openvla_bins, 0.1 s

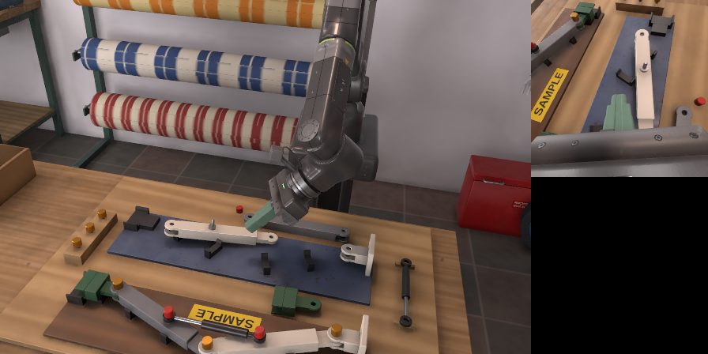R -26 97 973, -73 61 31, -11 -55 83, 0. Base. Camera 717, 3 -84 -55

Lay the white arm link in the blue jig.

127 127 130 128 128 129 0 128 128 128
